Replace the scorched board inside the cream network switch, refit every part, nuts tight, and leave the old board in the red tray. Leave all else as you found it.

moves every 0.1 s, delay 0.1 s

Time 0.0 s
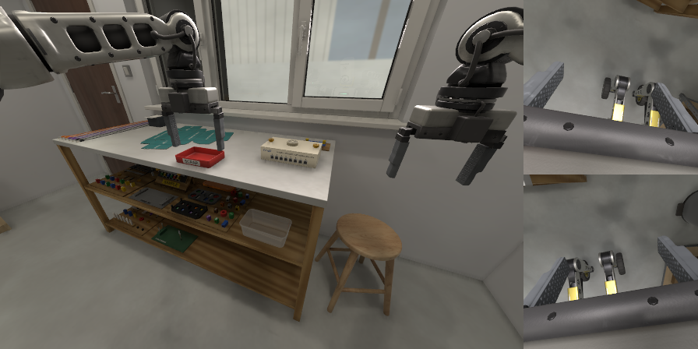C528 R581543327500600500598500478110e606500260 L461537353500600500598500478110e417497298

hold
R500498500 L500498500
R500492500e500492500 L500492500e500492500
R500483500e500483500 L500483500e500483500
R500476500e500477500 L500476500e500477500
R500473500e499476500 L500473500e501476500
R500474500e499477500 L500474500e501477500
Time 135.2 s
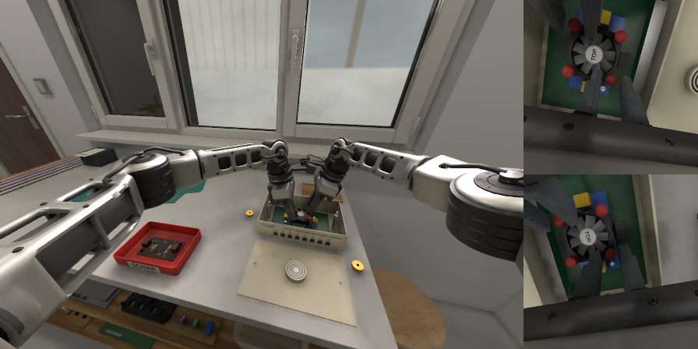C528 R539594365470595507521500598023e571534291 L524594356530595493478500402023e449540318

R500498500 L500499500
R500491499 L500494500
R498483496 L499489500
R495482487500500497500 L497483501
R491487476499500495540 L494480502
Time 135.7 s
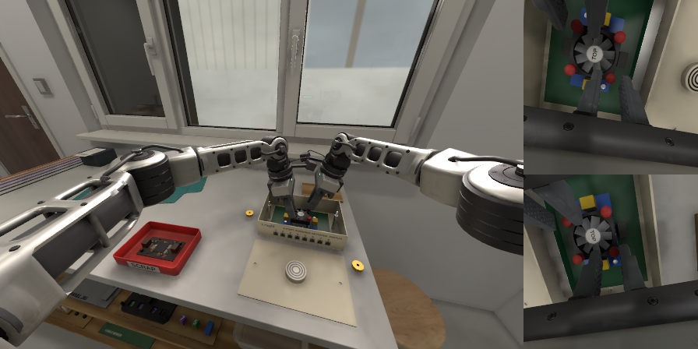C528 R538589363472596507521499598023e575529290 L524590356530595493478500402023e449537318

R486494464498500493540 L487483505501500503500
R484499456498501492533 L480490508501500506500
R482501453497500492500 L473496511501500507500
R482501453497500492500 L469499513502500507515
R482501453497500491500 L466501514502500508500
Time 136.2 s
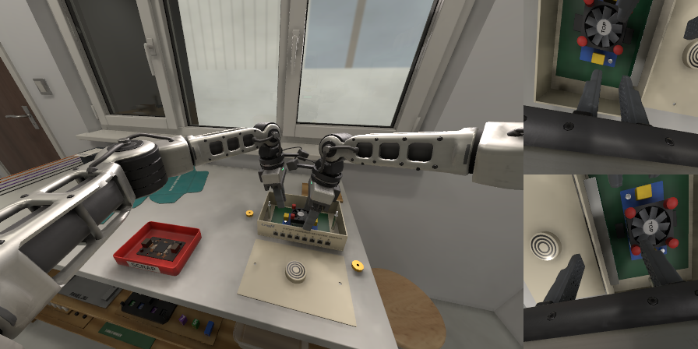C528 R530587341485599504522500598070e583515285 L512585361521598495478500402038e445533317

R482500453497500491500 L465501514502500508500
R484501456497500492500 L465500515502500508500
R486505462498500493500 L466500515502500508500
R489515473498500495500 L467500514502500508500
R493524483 L469501512502500507500
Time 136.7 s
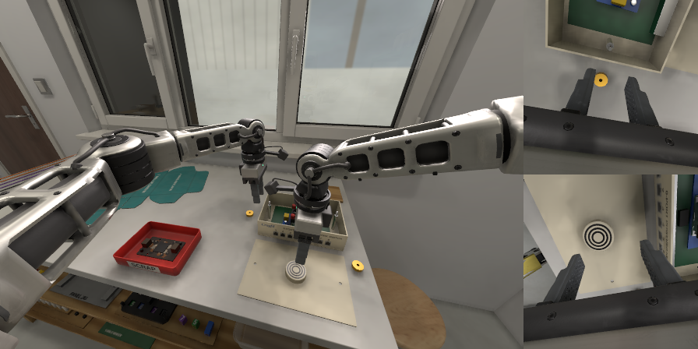C528 R523590320499600501522499597070e579507283 L494585368507600498478500402038e440531317

R497524492499500499500 L475501510501500506500
R499519497 L483502508501500505500
R500510500 L491505504
L496507501
R500500500
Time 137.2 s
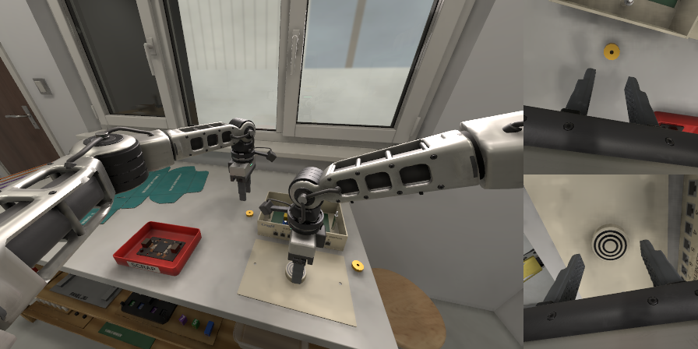C528 R522598318500600500522500597070e577510285 L486587371500600500478500402038e439531317

hold
L500500501
hold
L500500500
R500502500
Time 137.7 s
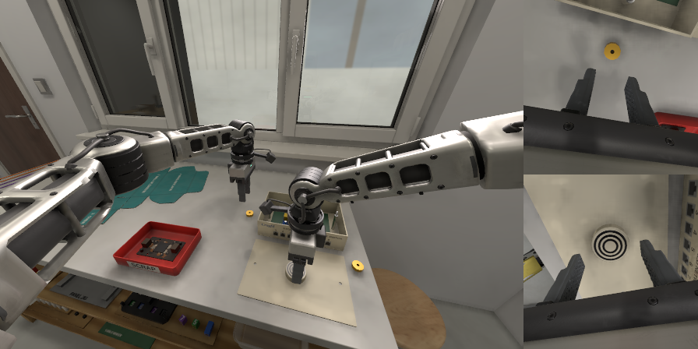C528 R522598318500600500522500597070e577510285 L486587371500600500478500402038e439532317

R499508500
R499514500
R499516500
R500515501
R500511500
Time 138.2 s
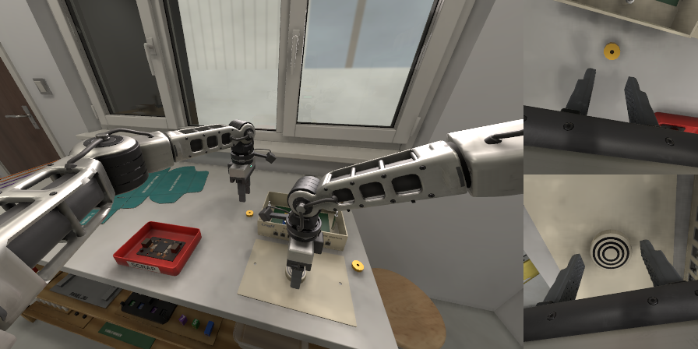C528 R522605318500600500522500597070e576513286 L486587371500600500478500402038e439532317

R500505500
hold
R500500500500500500469
hold
hold
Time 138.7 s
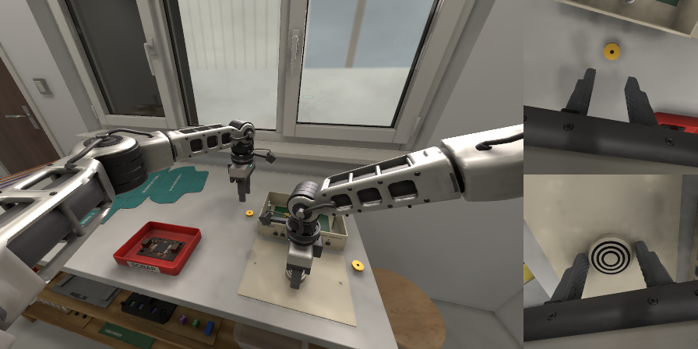C528 R522606318500600500522500597051e576514287 L486587371500600500478500402038e439531317

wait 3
R500492500
R500481500
R500465501
R500454501
R501454505
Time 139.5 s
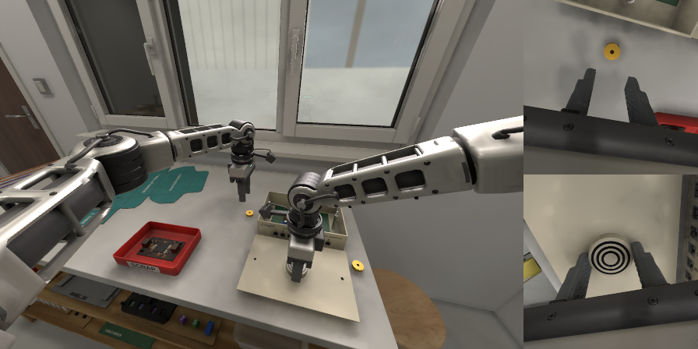C528 R522596318500600500523500597051e578508283 L486587371500600500478500402038e439531317

R503462512
R506477525
R509489536
R511497545
R512499550
